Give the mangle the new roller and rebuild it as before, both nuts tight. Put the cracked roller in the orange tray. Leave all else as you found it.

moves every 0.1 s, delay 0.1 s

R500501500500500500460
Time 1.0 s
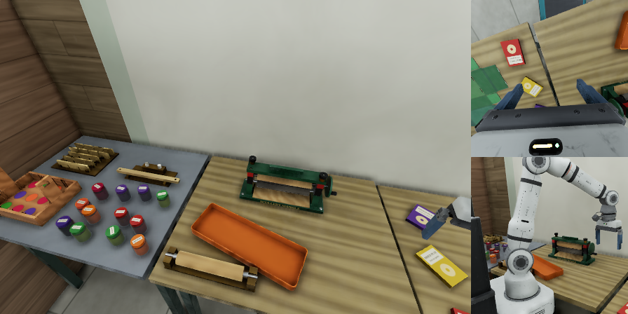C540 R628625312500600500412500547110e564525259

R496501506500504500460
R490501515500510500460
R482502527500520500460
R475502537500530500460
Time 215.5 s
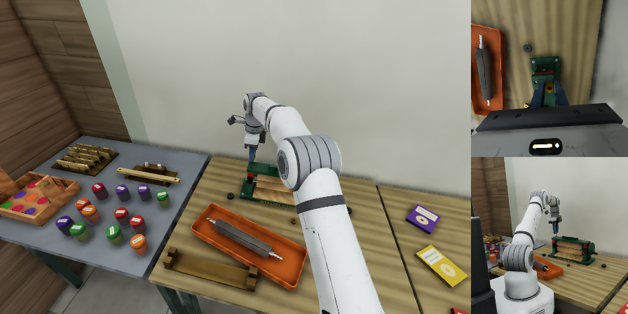C540 R517641417500600500526500597019e530570326

R500507500
R500507500
R500507499
R500506499
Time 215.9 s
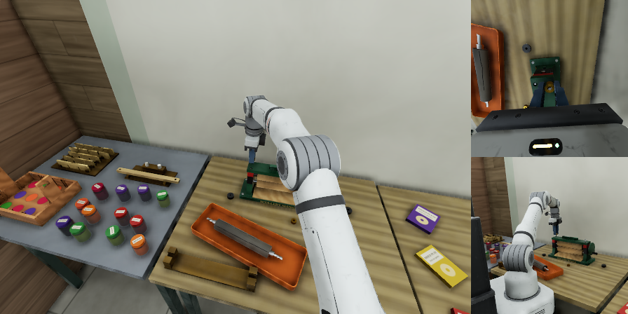C540 R517644417500600500526500597019e530570326

R500506500
R500507500
R500501500
hold
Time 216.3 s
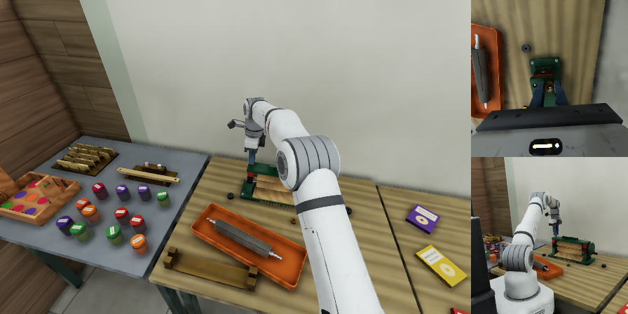C540 R517645417500600501526499597019e530571327

hold
hold
hold
hold
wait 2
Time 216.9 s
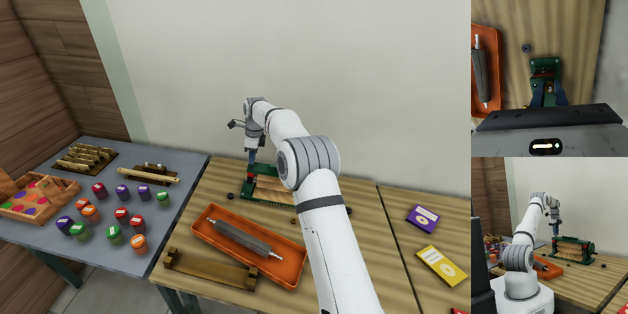C540 R517645417500600500526500597019e530571327

R501501500
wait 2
R500502500
hold
R500504500
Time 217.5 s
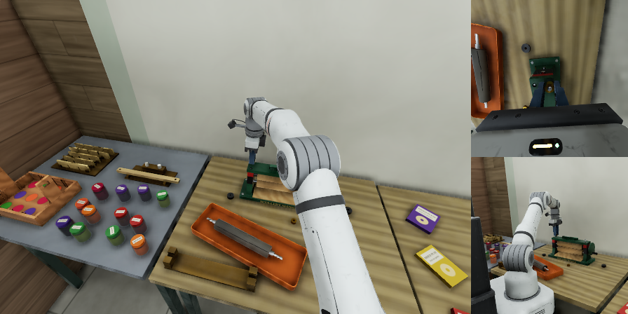C540 R517645417500600500526500597019e530571327

R500506499
R500507499
R500505500
hold
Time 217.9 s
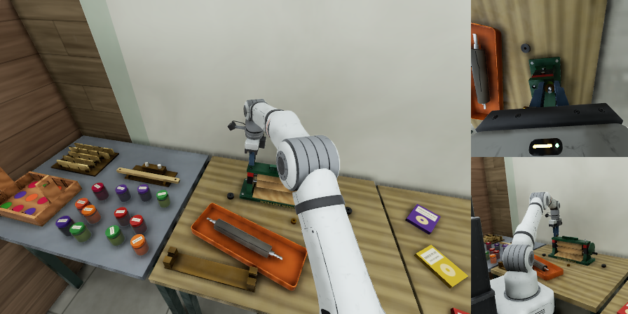C540 R517647417500600500526500597019e530571327

hold
R500501500
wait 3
R500501500500500500530
hold
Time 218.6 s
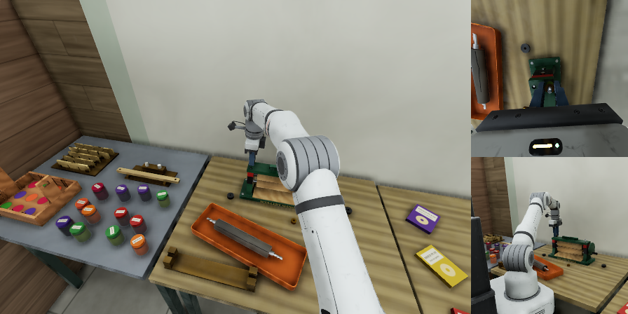C540 R517647417500600500526500597019e530571327

hold
hold
hold
hold
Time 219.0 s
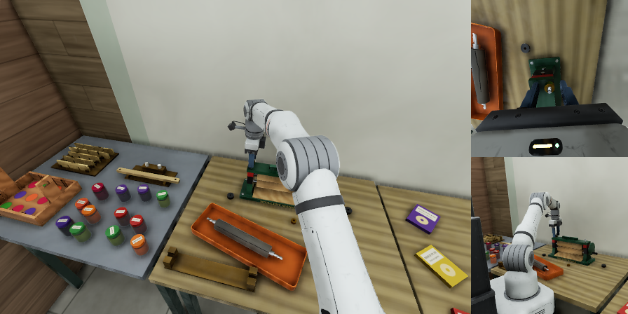C540 R517647417500600500526500597047e530571327

R500499499500499500500
R499489499500494500500
R496479497500485500500
R486475491500469500500
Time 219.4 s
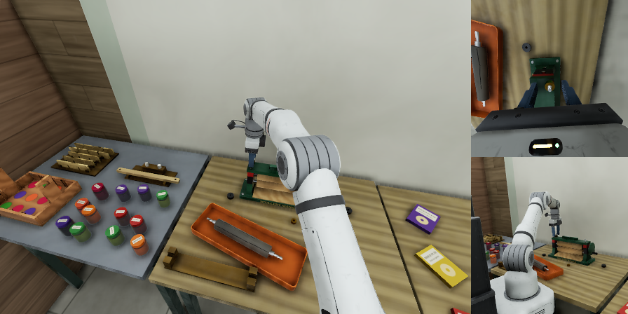C540 R517644417500600500521500598049e530571326

R476478485500454500500
R470486481500446500500
R471497481500444500500
R474509483499444500500
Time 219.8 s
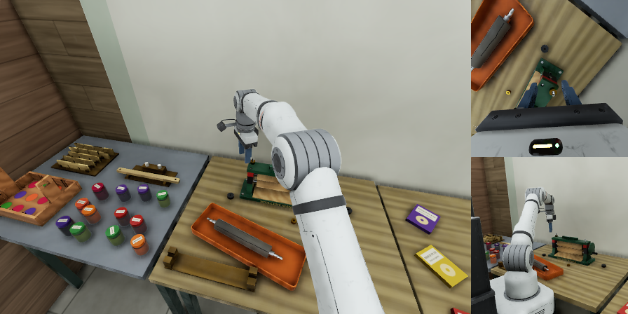C540 R507636411500600500458500591049e526565322

R478517486499444500500
R483524489500444500500
R487527492500444501500
R490530494500444501500
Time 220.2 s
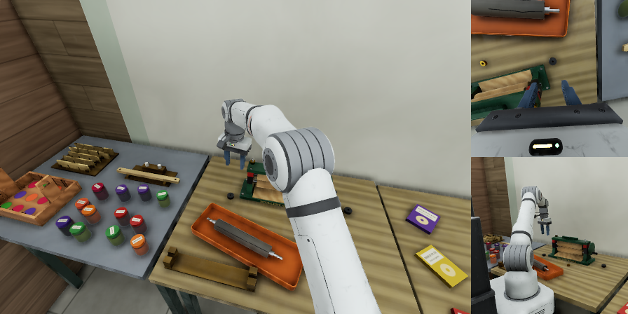C540 R499643406500600500406500533049e522562319

R492532496500444500500
R495533496500444500500
R496534496500444500500
R497537497500444500500
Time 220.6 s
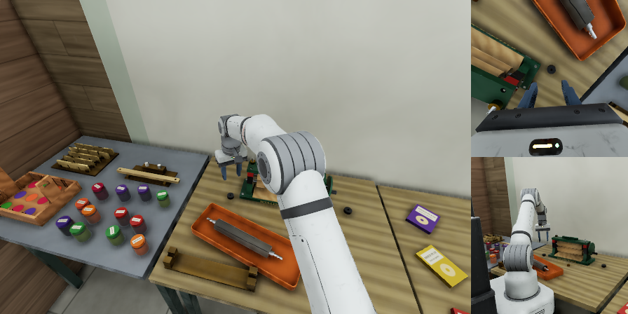C540 R496656404500600500410500456049e520565321

R497538498500446500500
R498538499500452500500
R499533500500462500500
R500524500500478500500
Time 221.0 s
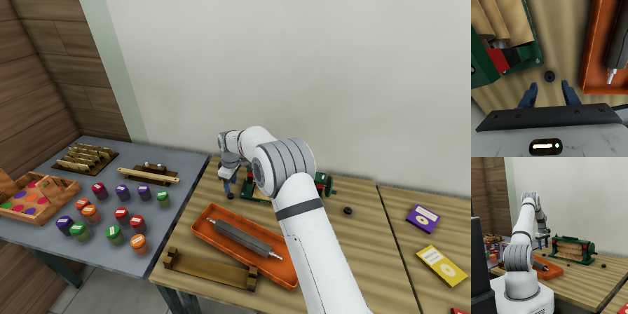C540 R494671404500600500462500408049e518570324

R500515500
hold
hold
hold
